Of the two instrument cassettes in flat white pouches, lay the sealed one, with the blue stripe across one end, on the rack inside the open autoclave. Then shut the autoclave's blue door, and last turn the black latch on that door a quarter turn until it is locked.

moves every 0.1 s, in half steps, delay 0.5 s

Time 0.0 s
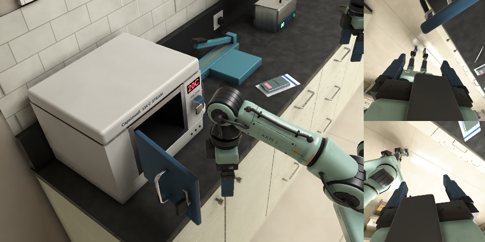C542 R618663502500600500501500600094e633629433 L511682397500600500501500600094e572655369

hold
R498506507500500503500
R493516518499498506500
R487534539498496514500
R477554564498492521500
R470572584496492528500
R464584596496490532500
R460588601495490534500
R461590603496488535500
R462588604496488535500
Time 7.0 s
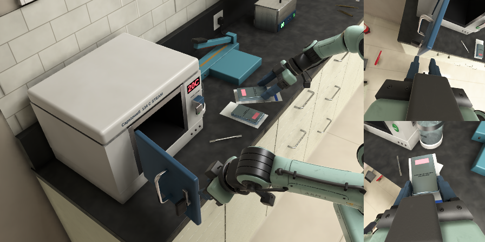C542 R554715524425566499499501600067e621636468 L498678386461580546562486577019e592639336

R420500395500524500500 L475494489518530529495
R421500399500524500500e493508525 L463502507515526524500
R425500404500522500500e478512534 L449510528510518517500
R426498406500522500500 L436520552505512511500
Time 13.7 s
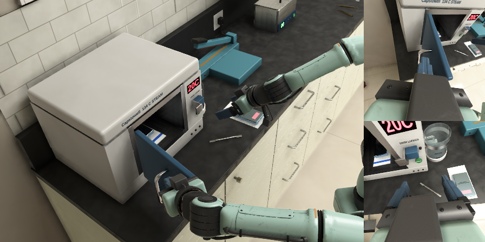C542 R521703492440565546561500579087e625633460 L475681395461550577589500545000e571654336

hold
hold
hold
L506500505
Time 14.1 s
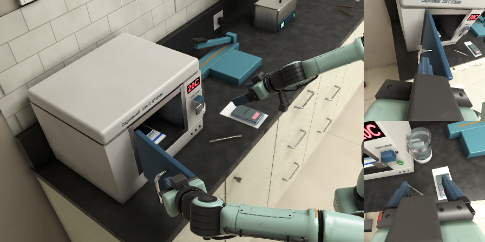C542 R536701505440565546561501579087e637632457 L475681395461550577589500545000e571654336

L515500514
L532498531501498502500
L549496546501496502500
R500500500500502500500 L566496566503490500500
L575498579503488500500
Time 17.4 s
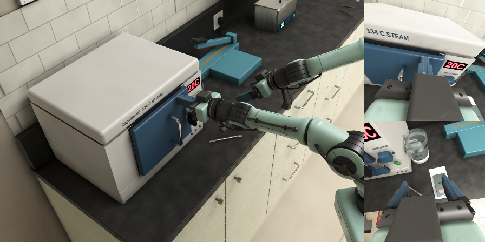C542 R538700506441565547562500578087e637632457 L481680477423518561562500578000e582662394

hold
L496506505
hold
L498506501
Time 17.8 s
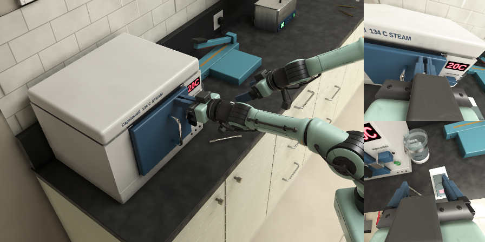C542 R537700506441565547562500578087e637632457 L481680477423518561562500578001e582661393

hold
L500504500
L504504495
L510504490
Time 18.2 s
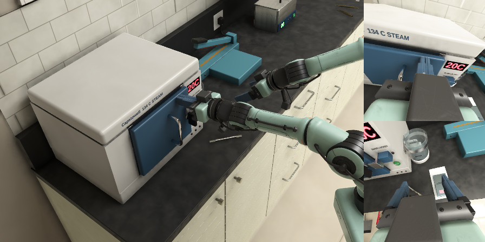C542 R537700506441565547562500578087e637632457 L481680477423517561562500578001e582660392

L523502478
L542502466500500500510
L556510461501500502500
L565522467504500505515
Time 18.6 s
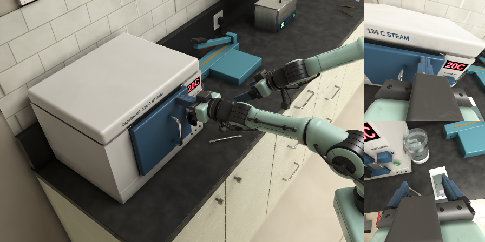C542 R537701506441566547562500578087e637632457 L481680477423518561562500578000e582660392

L561546485506500508500
L553568501509502513509
L536582516512502516500
L520590520512502516503
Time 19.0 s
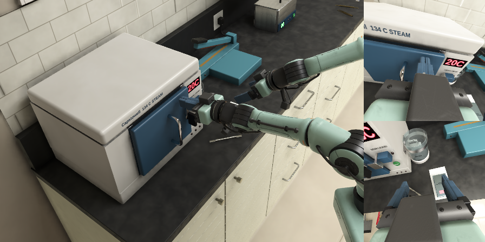C542 R537701507441566547562500578087e637632457 L485681474423518561562500578010e583654385

L506578518512502513500
L499560513510502510500
L495536506
L497518502502500503500
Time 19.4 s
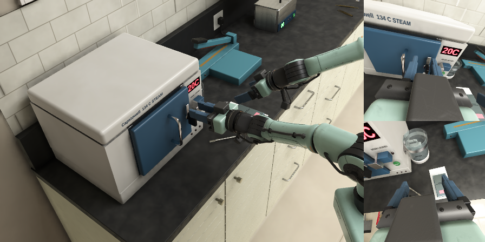C542 R537701506441566547562500578087e637632457 L495688471422512562562500578035e581652380

hold
hold
hold
L498500501
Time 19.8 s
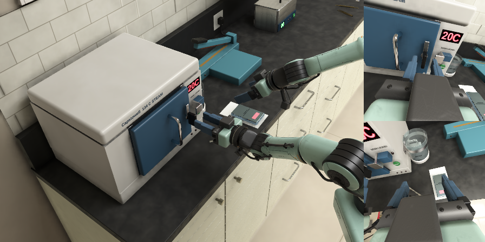C542 R537701507441566547562500578087e637632457 L496701474422502563563500578038e576660384

L492498506
L482498513
L471498521
L464498529501498502500
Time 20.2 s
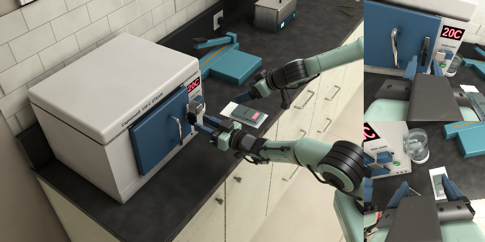C542 R537701507441566547562500578087e637632457 L496702474422501563563500578038e575660384

L466498528
L471498524
L479498518500500500500
L484500512
hold
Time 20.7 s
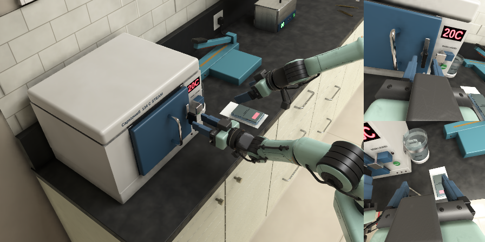C542 R537701506441566547562500578087e637632457 L493702476422501563563500578038e574663386

hold
hold
L500498500500500500462
hold
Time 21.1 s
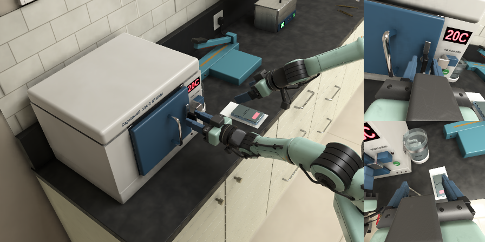C542 R537701507441566547562500578087e637632457 L489702480422500562562500578038e573667389

hold
hold
hold
hold
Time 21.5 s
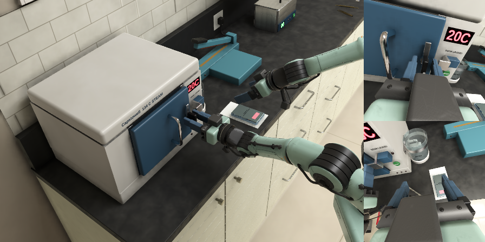C542 R537701507441566547562500578087e637632457 L488702481422500562562500578035e573668390

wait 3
L499498498
hold
hold
L499498498490500507500
L499498498479500518500
L499498498454500536500
L499498498433500554500
L499498498415500567500
L499498498407500573500
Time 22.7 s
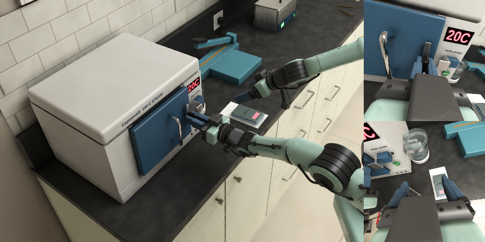C542 R537701507441566547562500578087e637632457 L488702481422500562562501578016e573668390

L499498498404500575500
L499498498402500577500
L499498498406500574500
L499498498410500571500
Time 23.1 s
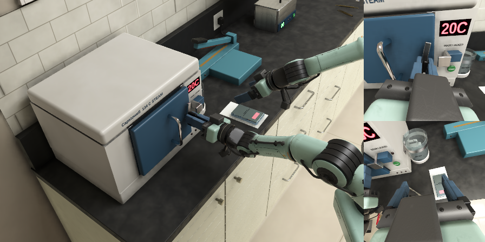C542 R537701507441566547562500578087e637632457 L488702481422500562558539572016e577667394

L499498498423500561500
L499498498436500552500
L499498498450500539500
L497498500461500531500
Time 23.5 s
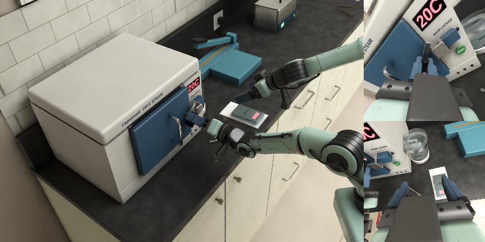C542 R537701507441566547562500578087e637632457 L488702481422500562529589536016e584667401

L499498498471500524500
L498498497475500521500
L498498497482500516500
hold
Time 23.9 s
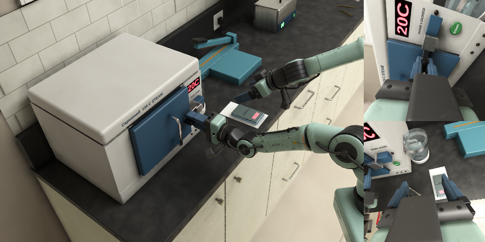C542 R537701507441566547562500578087e637632457 L488702481422500562499600498017e590669407

hold
hold
L496498498490500507517
hold
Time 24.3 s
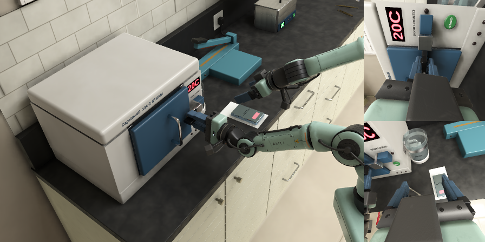C542 R537701507441566547562500578087e637632457 L488702481422500562491599488020e591670408

hold
hold
L506502498
L513502491500500500500
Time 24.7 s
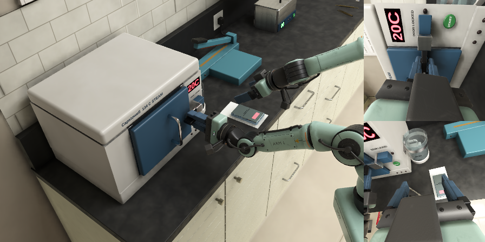C542 R537701507441566547562500578087e637632457 L487701481422500562489598486038e591670408

L526500478500500500514
L543500464
L561498451500500500540
L572500442500500500530
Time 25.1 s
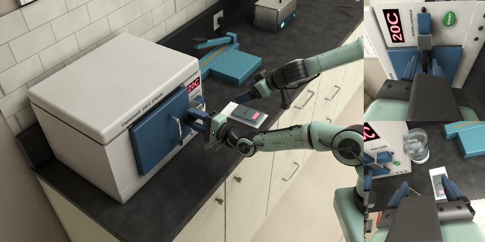C542 R537701507441566547562500578087e637632457 L487701481422500562487598483037e592670409

L568500448500500500515
L554500458
L534500472
hold
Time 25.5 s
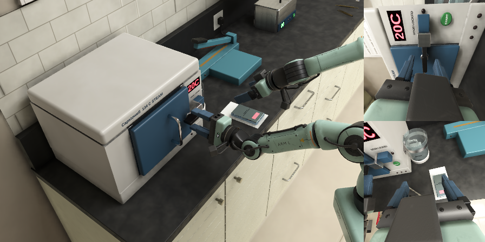C542 R537701507441566547562500578087e637632457 L492701477422500562487598483065e594667408

hold
hold
hold
hold
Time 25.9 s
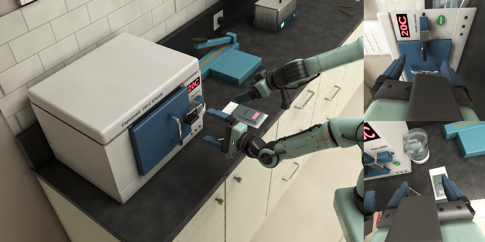C542 R537701506441566547562500578087e637632457 L502701469422500562487598483094e602658405

hold
L501502502
hold
hold
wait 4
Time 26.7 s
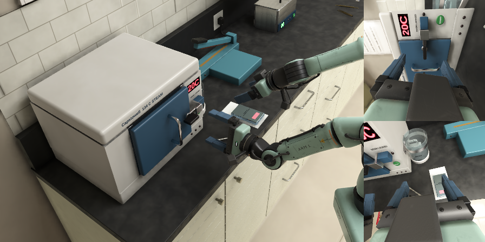C542 R537701506441566547562500578087e637632457 L504701467422500562487598483094e604657404

hold
hold
hold
hold
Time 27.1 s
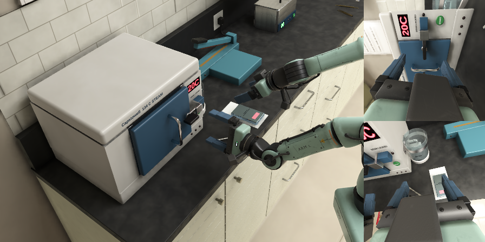C542 R537701506441566547562500578087e637632457 L504702468422500562487598483094e604657404

hold
hold
hold
hold
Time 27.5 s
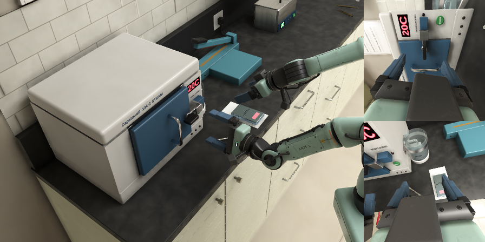C542 R537701506441566547562500578087e637632457 L504702468422500562487598483094e604657404

done
